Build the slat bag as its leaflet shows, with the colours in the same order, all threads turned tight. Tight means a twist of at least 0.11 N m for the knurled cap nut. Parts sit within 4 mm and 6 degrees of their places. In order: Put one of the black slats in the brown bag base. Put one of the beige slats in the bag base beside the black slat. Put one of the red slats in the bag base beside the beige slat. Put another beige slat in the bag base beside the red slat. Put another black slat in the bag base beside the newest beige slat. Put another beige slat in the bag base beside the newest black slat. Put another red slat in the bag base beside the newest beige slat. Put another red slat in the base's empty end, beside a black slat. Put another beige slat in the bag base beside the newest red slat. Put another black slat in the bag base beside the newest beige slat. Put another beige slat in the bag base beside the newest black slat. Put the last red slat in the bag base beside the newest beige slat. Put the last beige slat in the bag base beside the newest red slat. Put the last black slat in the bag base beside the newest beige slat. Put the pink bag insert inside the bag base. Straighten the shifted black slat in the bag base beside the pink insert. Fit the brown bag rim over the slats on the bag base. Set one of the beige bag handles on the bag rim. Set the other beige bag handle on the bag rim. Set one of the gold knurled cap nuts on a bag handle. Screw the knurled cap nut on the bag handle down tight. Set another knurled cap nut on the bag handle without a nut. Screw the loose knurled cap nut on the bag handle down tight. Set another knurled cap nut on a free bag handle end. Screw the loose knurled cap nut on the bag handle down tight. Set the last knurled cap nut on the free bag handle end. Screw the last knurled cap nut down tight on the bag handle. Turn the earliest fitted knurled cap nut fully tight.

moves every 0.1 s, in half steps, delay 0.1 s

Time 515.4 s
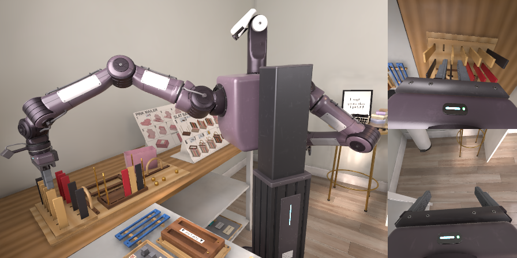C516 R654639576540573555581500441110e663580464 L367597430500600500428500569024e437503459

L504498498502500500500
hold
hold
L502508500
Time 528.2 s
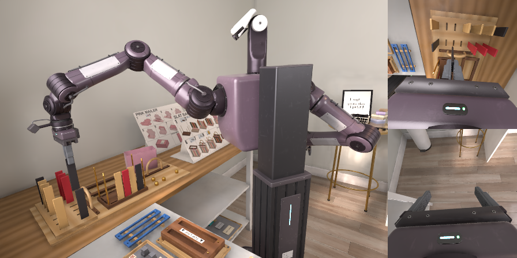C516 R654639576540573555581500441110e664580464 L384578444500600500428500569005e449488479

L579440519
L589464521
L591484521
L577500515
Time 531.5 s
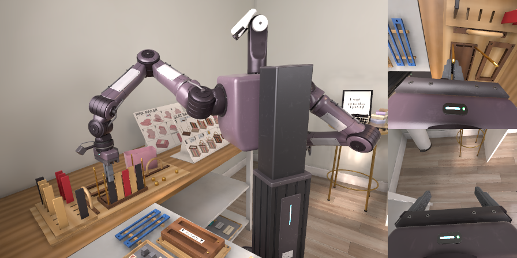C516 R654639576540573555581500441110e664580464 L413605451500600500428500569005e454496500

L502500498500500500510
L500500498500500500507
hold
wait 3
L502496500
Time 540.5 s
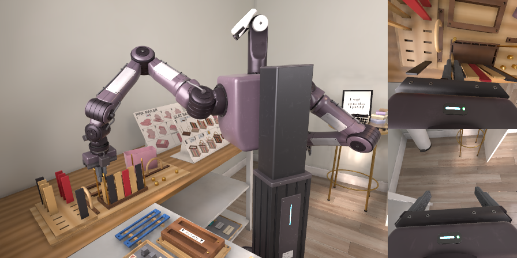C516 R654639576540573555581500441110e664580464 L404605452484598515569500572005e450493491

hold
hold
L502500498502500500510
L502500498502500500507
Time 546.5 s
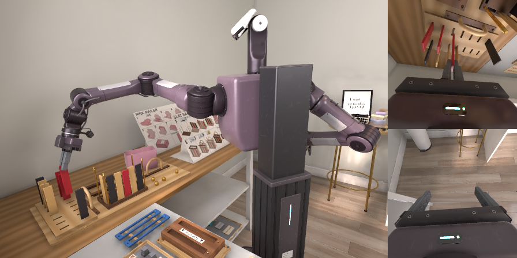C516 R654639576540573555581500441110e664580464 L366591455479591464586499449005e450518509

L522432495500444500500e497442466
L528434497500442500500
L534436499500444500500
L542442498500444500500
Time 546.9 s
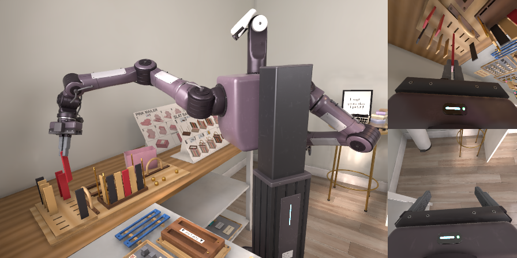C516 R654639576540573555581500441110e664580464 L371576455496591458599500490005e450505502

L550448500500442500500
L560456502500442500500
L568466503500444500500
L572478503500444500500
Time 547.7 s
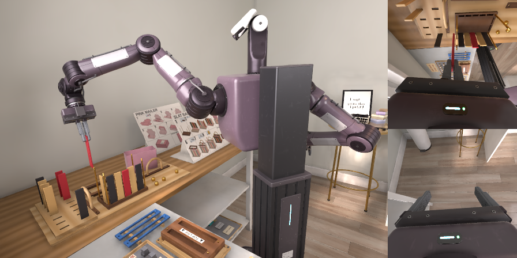C516 R654639576540573555581500441110e664580464 L397565456528591469575500566005e457484488

L514560501500488500500
L504588500
L500604498
L502600498
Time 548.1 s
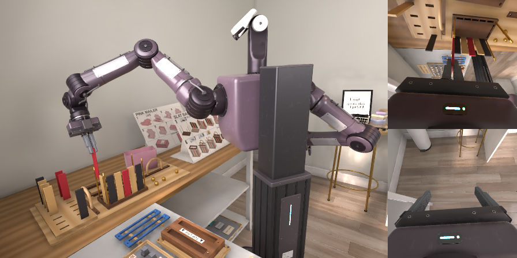C516 R654639576540573555581500441110e664580464 L399580456531590471569500572005e455487491

L502586498
L502560498
L502538498
L502520500
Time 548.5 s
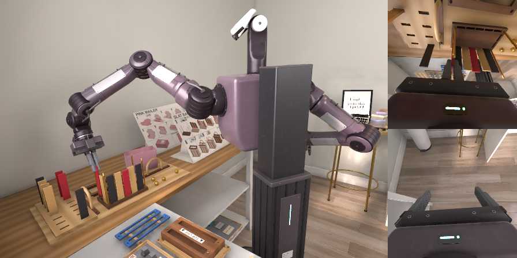C516 R654639576540573555581500441110e664580464 L399597456531591471570500572005e449497494

L502510500
hold
hold
hold
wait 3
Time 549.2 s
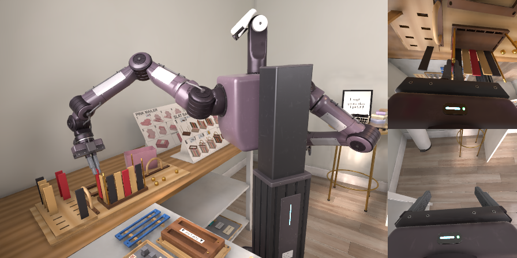C516 R654639576540573555581500441110e664580464 L399599456530591471570500572005e448499494

L504502498
L506508498500498500500
L506512498
L504512498
L502510498
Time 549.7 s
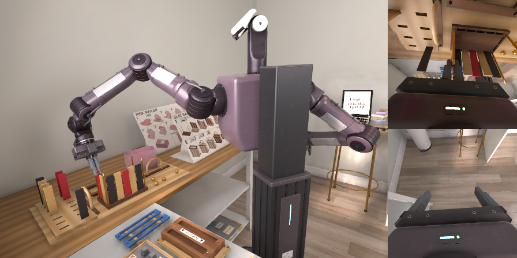C516 R654639576540573555581500441110e664580464 L400601456531591471569500572005e448500494

L502512498
L502512498
L502510498
L502506498
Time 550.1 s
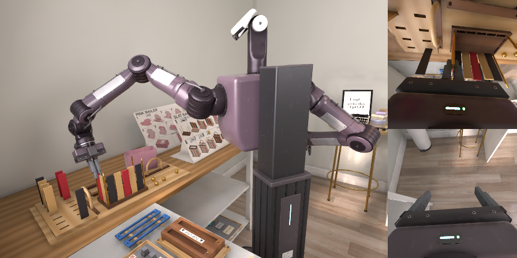C516 R654639576540573555581500441110e664580464 L400604456531591471569500572005e447502495

hold
hold
L500500498
hold
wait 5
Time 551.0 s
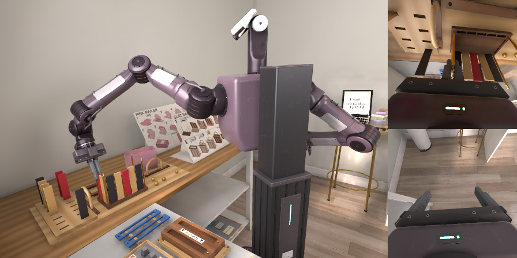C516 R654639576540573555581500441110e664580464 L400605456531591471569500572005e447502495

hold
L502498498500500500510
L502498498500500500507
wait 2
L502496500
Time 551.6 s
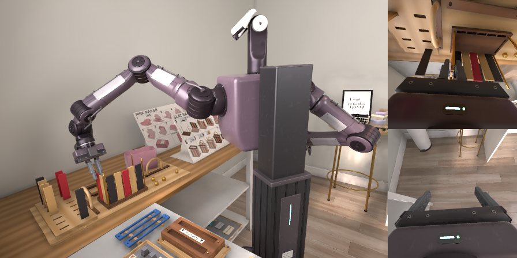C516 R654639576540573555581500441110e664580464 L400604456530591471569500572013e447502495

L502482500
L502466500500500500512
L502446498
L500436500500496500500
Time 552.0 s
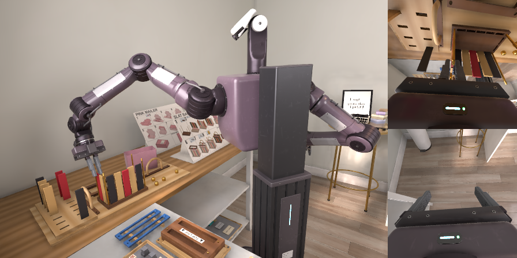C516 R654639576540573555581500441110e664580464 L400600456531591471569500572012e448500495

L488448502502482504500
L472468505506466508500
L460484507508454510500
L454492508506446512500
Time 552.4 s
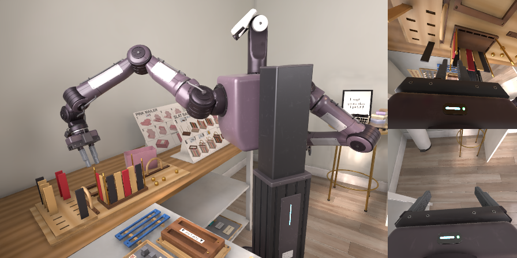C516 R654639576540573555581500441110e664580464 L395590457531593479555500584024e448493487

L450496510507442516500
L450498512505442516500
L450498510503444516500
L450498508501444518500
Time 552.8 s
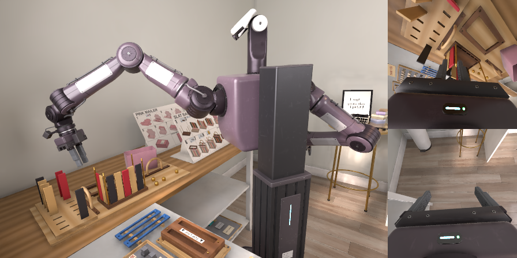C516 R654639576540573555581500441110e664580464 L384590460527596496514500599024e444491470

L450500508499444518500
L448502506499444516500
L448504504497444516500
L448506504495444516500
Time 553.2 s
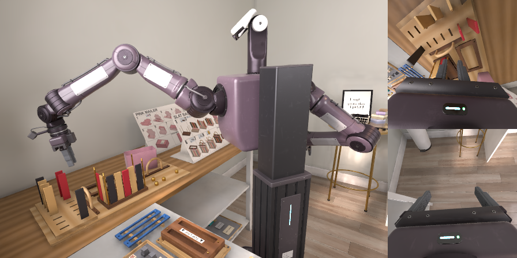C516 R654639576540573555581500441110e663580464 L372590461514599504472500596024e443493463

L450510504493444516500
L454514504491446514500
L466520501492456510500
L478522499494470506500
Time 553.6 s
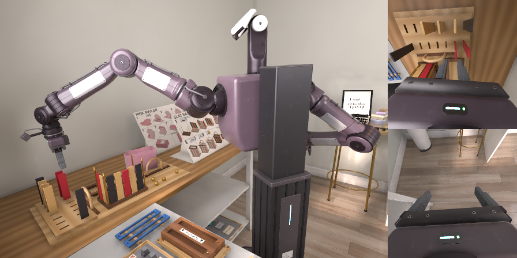C516 R654639576540573555581500441110e663580464 L361593462503600502435500576024e440496463

L488518498496484504500
L498510498
hold
L504498500
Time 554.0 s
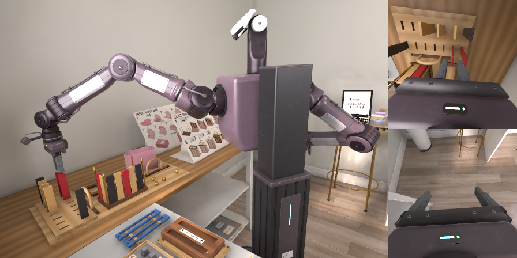C516 R654639576540573555581500441110e663580464 L359597462500600500428501569024e438499463

hold
hold
L504508500
L504520500
L504528500
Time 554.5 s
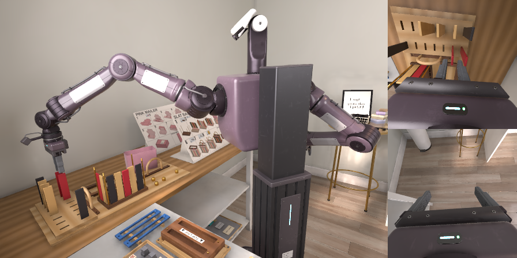C516 R654639576540573555581500441110e663580464 L359598463500600500428500569024e438500464

L504532500
L504526500
L502516498
L502506498
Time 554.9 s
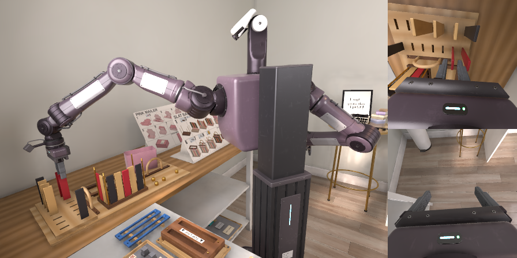C516 R654639576540573555581500441110e663580464 L359605463500600500428500569024e437503464

hold
hold
L502498500502500500476
hold
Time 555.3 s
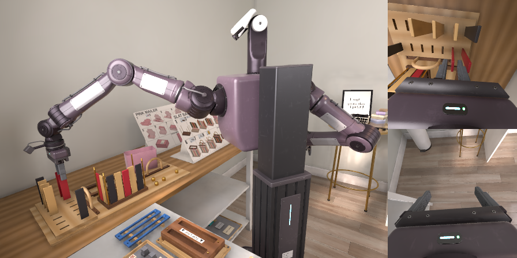C516 R654639576540573555581500441110e663580464 L359606463500600500428500569024e436504464

hold
hold
hold
hold
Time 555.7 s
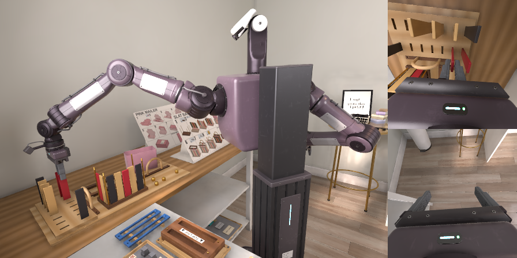C516 R654639576540573555581500441110e663580464 L359606463500600500428500569006e436504463

hold
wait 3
L504484498
L504468498500502502500
L510450500500508500500
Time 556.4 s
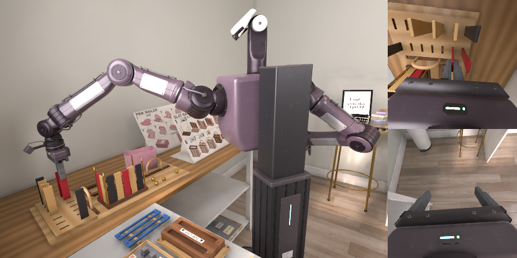C516 R654639576540573555581500441110e663580464 L359605463500600500428500569005e437503463

L520438503500516500500
L542436510500530500500
L567442516500544500500
L587454521498552500500
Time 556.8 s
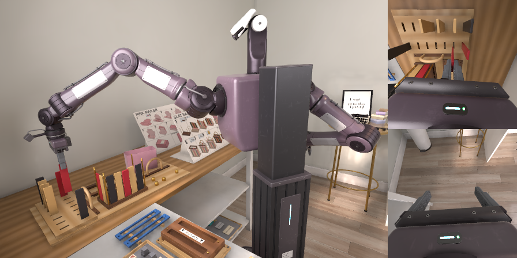C516 R654639576540573555581500441110e663580464 L364593464500600501438499578005e442493465

L599466524500558498500
L607480526500560498500e568446548
L607488524500558498500
L607494524500558498500
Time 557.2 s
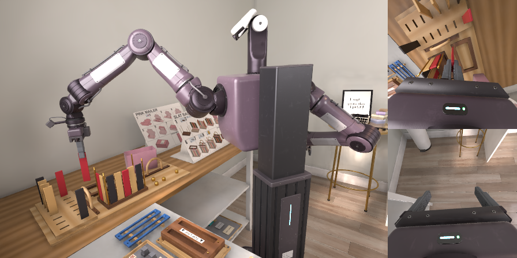C516 R654639576540573555581500441110e664580464 L384586469500600500476500597005e457479476

L607498526500560498500
L609504528500560498500
L607508526500560500500e574484549
L605514524500558500500
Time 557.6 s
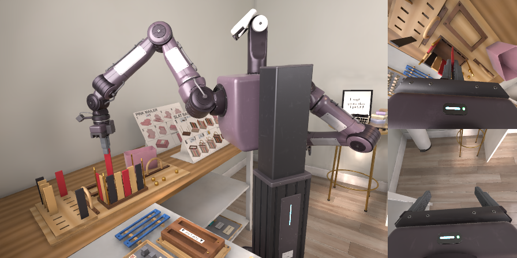C516 R654639576540573555581500441110e664580464 L404585475500600500515500599005e473473489

L603522522500558498500
L589536521500552498500
L567544518500542498500
L540544509500526498500
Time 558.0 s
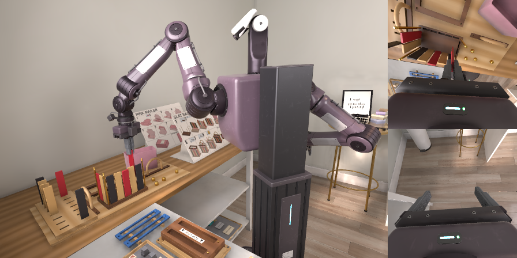C516 R654639576540573555581500441110e664580464 L429590481500600499560501580005e487473499

L518538501502512498500e482512509
L504526498e480506501
L500512498e490504502
L500504498e496502502
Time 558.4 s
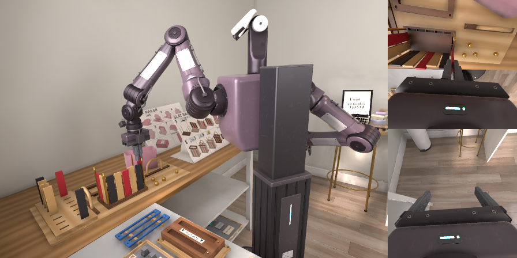C516 R654639576540573555581500441110e664580464 L435599482501600500569499572005e485475502

hold
hold
hold
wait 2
L498500498
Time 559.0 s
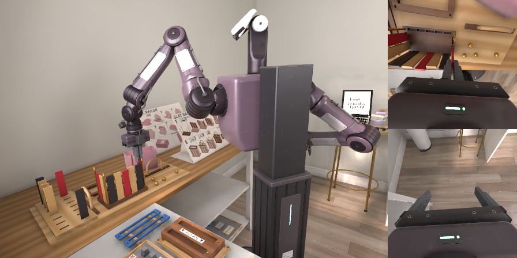C516 R654639576540573555581500441110e664580464 L435599482501600500569499572005e484476502

hold
hold
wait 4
L500504498
L500508500
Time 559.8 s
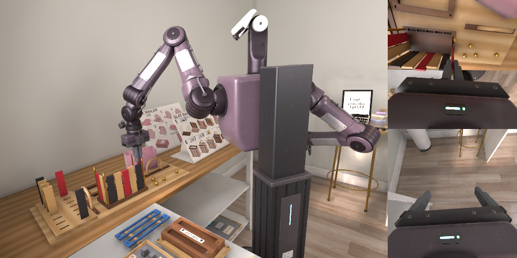C516 R654639576540573555581500441110e664580464 L434599482501600500569499572005e484476502

L500512500
L500512498
L500512498
L500512498500500502500
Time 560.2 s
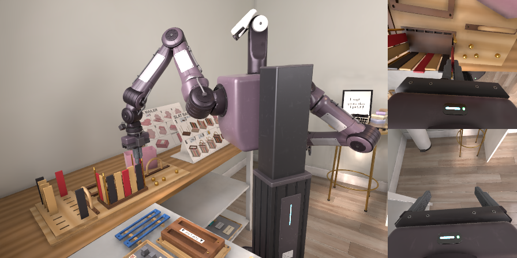C516 R654639576540573555581500441110e664580464 L434602482501600500569499572005e482477503

L500512498
L500512498
hold
L500502498
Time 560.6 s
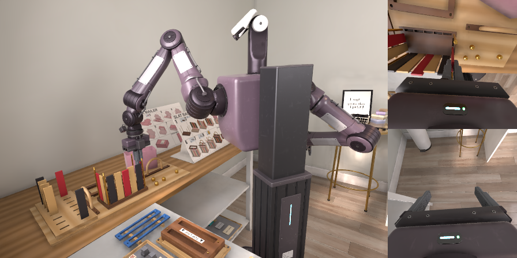C516 R654639576540573555581500441110e664580464 L434605482500600500569500572005e480479504

hold
hold
L500502498500500500510
L500502498500500500507
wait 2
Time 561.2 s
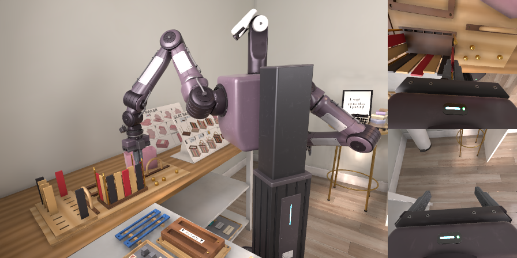C516 R654639576540573555581500441110e664580464 L434605482500600500569500572005e480479504

hold
L502498498
L502490498
L500474498
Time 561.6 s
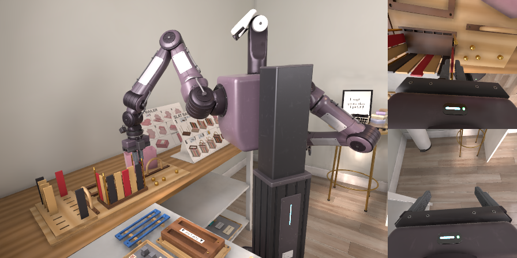C516 R654639576540573555581500441110e664580464 L434605482500600500569500572012e480479504

L500460498500500500512
L500450496e535474483
L488452488500506498500
L467462477498518498500
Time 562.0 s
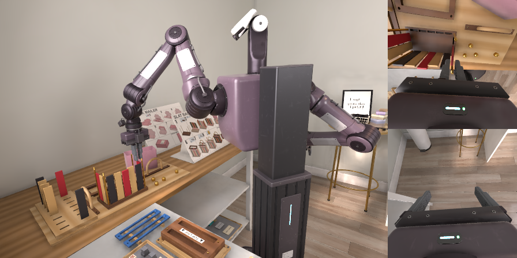C516 R654639576540573555581500441110e664580464 L434596482500600500570500572012e486475502

L443474464496532496500
L424484451496544496500
L416490443494554496500
L414492441492556496500e432530491
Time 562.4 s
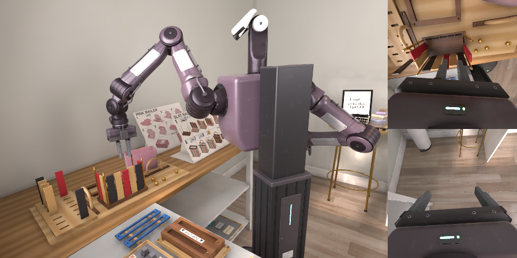C516 R654639576540573555581500441110e664580464 L420591473502600496586500550024e480476500

L414494443492556498500
L414496443494556498500
L414498443492556500500
L414500443492556500500
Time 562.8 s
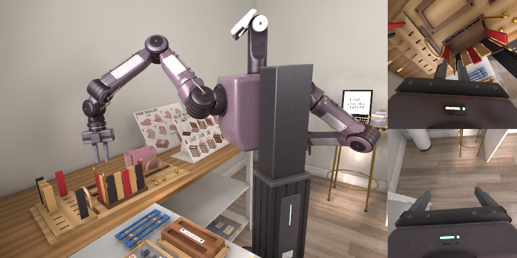C516 R654639576540573555581500441110e663580464 L401590461502599490600499510024e465483498

L414500443492558502500
L412500443492558502500e445538468
L412502445494556504500
L412506443494556504500
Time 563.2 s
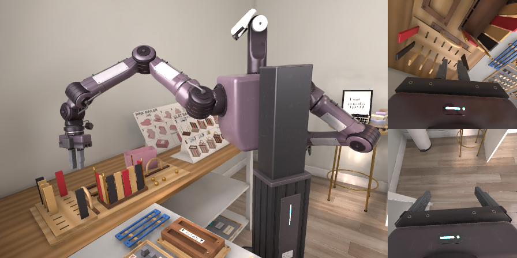C516 R654639576540573555581500441110e663580464 L381590449495599484594499467024e452493493

L416510447494552504500
L424514453494546506500
L443518464496534506500
L467520479498518504500
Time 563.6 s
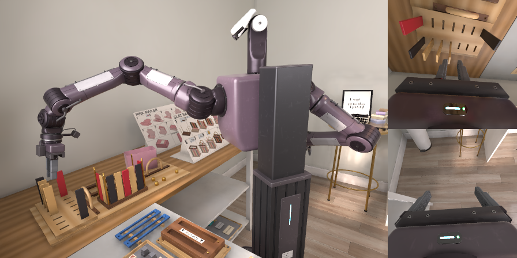C516 R654639576540573555581500441110e664580464 L363593438486598484576500435024e441503482

L486518491
L496512496
L502504498500500500500
L502500500
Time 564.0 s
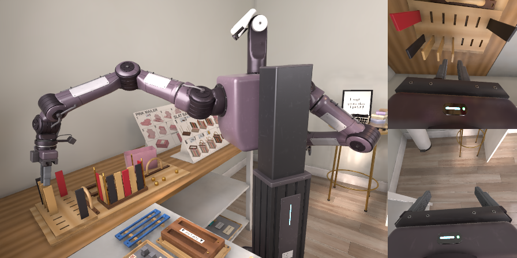C516 R654639576540573555581500441110e663580464 L360597436485597484572500431024e437507479

hold
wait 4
L506496500
hold
hold
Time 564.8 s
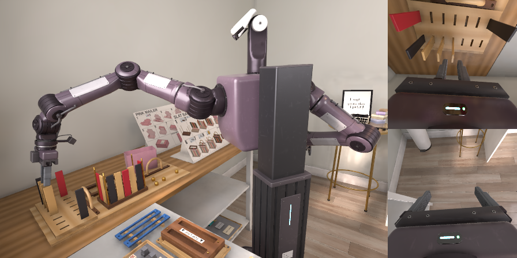C516 R654639576540573555581500441110e663580464 L360597436485598484572500431024e437507479

hold
L504508500
L504520500
L504528500
